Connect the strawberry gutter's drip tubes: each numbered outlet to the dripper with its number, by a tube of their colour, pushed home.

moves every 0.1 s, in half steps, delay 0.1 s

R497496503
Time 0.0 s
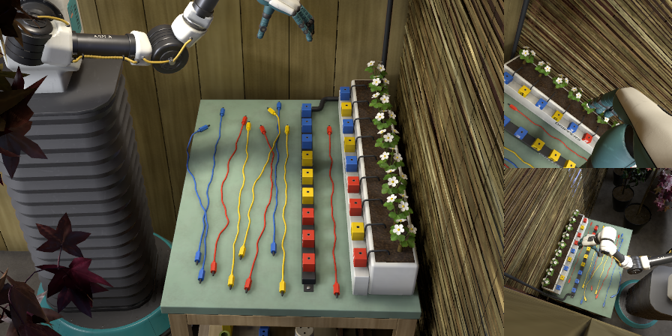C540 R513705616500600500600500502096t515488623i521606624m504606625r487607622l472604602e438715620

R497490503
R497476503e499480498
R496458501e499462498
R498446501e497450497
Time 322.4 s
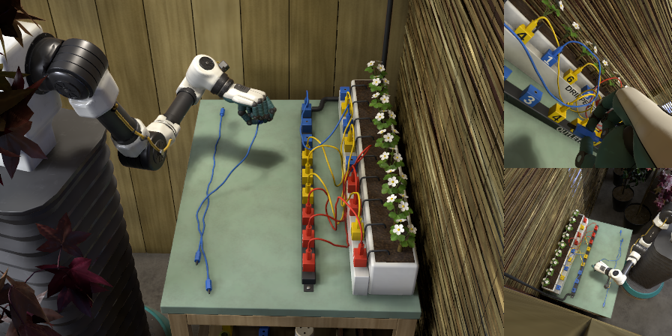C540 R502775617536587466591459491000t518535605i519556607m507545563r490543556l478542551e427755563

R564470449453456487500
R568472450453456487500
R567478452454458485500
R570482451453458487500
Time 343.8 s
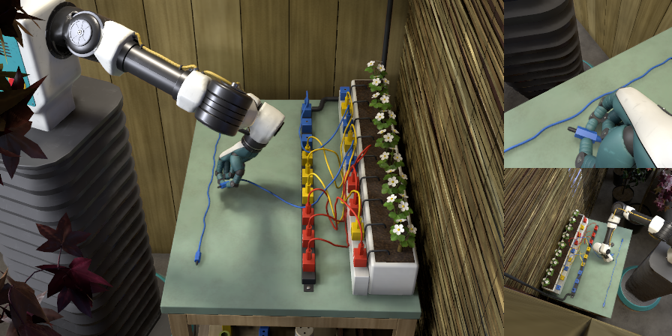C540 R473797585480579442439536570002t518534607i519556607m507545563r489543556l478542551e480699545

B551520520
B549519519
R498496499 B544516516
B539514514
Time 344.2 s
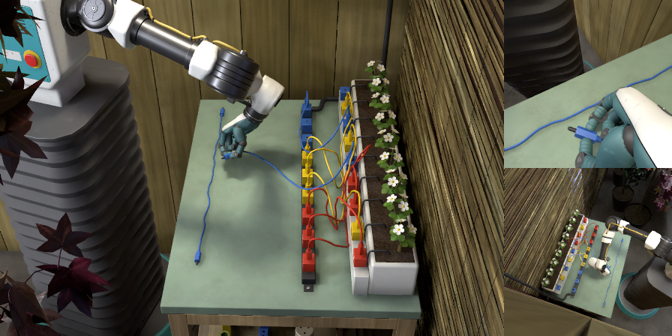C540 R474797613484579441435536566002t518534607i519556607m507545563r489543556l478542551e483699572

B532512512
B526510510
B519507507
B511504504
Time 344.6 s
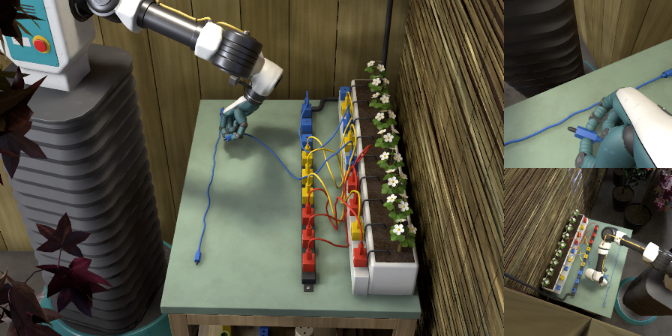C540 R474797631485579440433536564002t518534607i519556607m507545563r489543556l478542551e484699588

hold
hold
hold
hold
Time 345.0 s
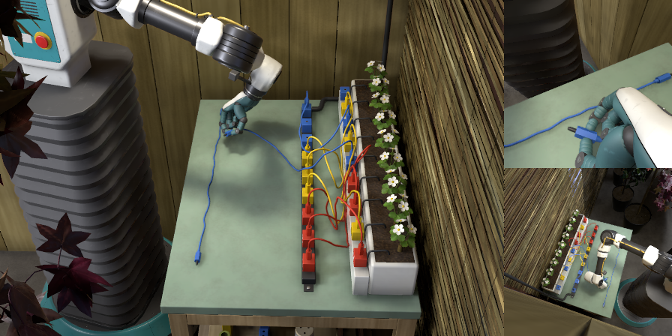C540 R474797632486579440432536564002t518534607i519556607m507545563r489543556l478542551e484699589

hold
hold
hold
hold
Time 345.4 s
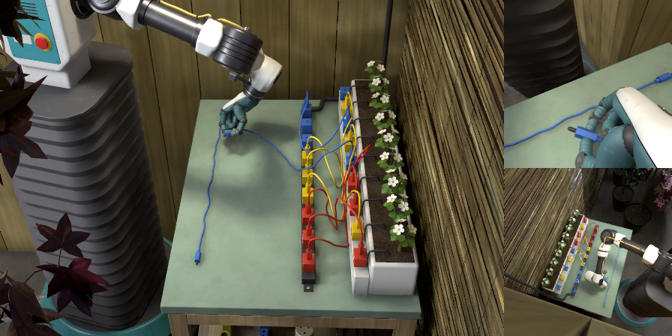C540 R474797633486579440432536564002t518534607i519556607m507545563r489543556l478542551e484699589

hold
R500496507497502490500
R501496516494506481500
R506496526489510468500
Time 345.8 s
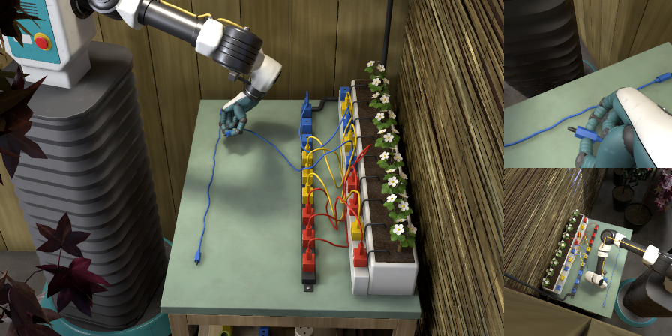C540 R475797633488579439434540564002t518534607i519556607m507545563r489543556l478542551e484699589

R515496530486516454500
R527494528486518444500t502513493
R537490521488520440500
R541490511492520441500t502515491i502487493
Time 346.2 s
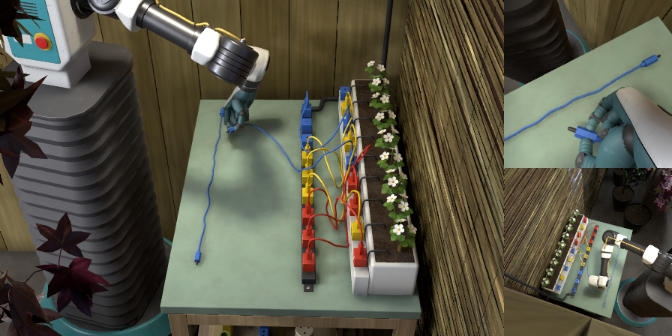C540 R479796638505574433458563565002t518534607i519556607m507545563r489543556l478542551e478710585

R545488502495518441500t503518489i503485491
R545488495498516440500t503520488i503483489
R546488493502516438500t504521486i503482487
R547488489506514439500t504523485i504480486
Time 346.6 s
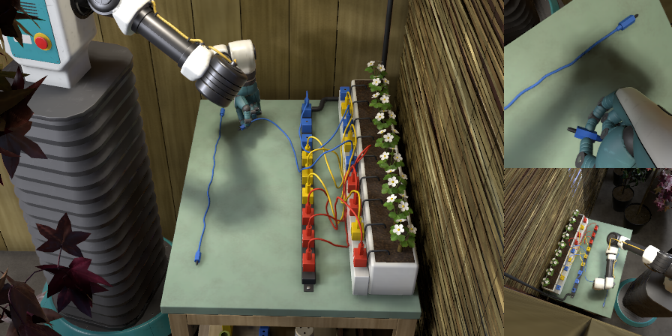C540 R489794638525566429495574567001t518534606i519556607m507545563r489543556l478542551e470721581

R546488486509512438500
R548490484514508439500
R549490483518506439500
R550490481521502442500
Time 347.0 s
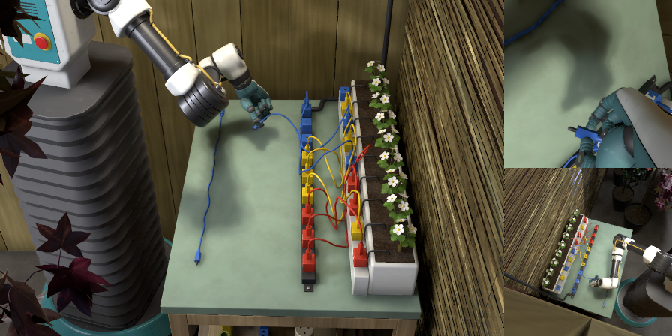C540 R500792636544558432530562572000t518535606i519556607m507545563r489543556l478542551e459728575

R550490481523498443500
R553492483527492443500
R555492485531486446500
R556492486533480450500
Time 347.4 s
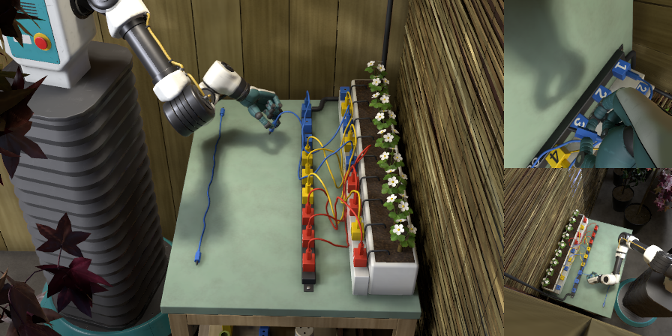C540 R511790632565548442548533581000t518535606i519556607m507545563r489543556l478542551e454726568

R552494488531476456500
R542496493525478468500
R528498498517482480500t503521486i504481487r500500499
R513498502510490490500t503517490i503485491m500501499l500501499
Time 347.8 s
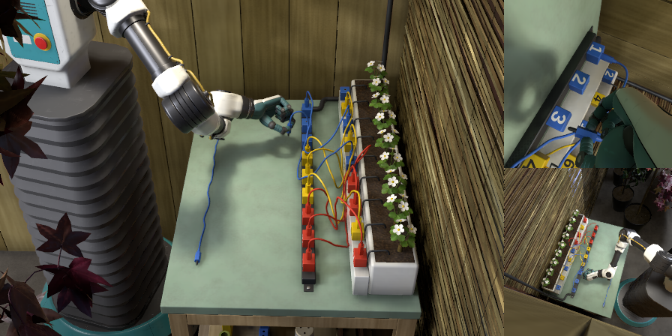C540 R521789631584538461541504591000t518535606i519556607m507545563r489543556l478542551e456720566

Rt502513493i502489494m500501498r500501498
R499496502t502511494i502491495r500501499
Rm499500500
Ri501490495m500500501r500500501
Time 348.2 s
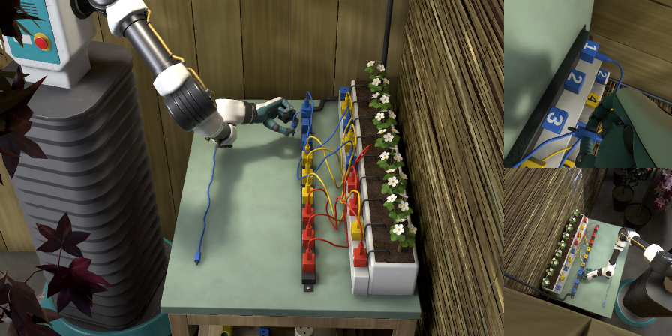C540 R522789631586537465538500592002t518535606i520556608m507546561r490544555l478543550e457720566

hold
R500496503
R502496504
hold
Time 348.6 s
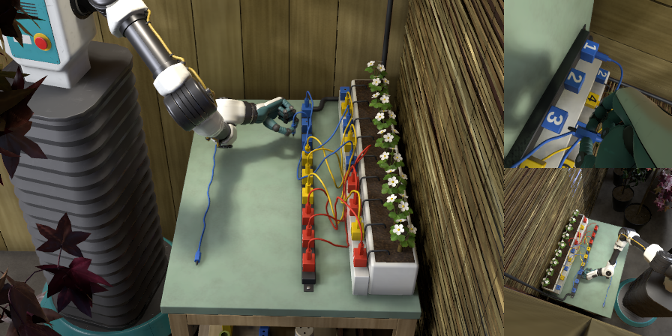C540 R523789631586537465538500592002t518534606i519556608m507546562r490544556l478543550e457720566

hold
hold
R503498502
R510500502501500498500
R519502504503500500500
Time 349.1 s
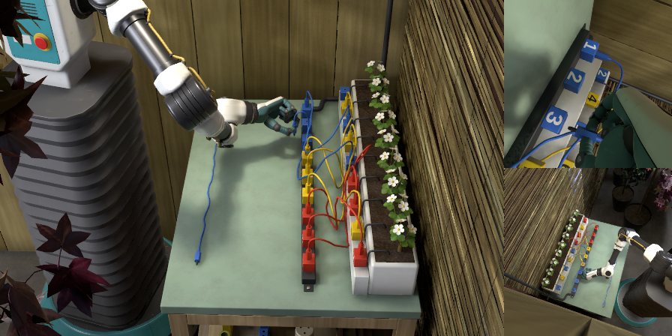C540 R524789631586536465538500592002t518534606i519556608m507546562r490544556l478543550e457720566

R527504504506500499500
R531504505
R531504505504502498500
R524502504503502500500
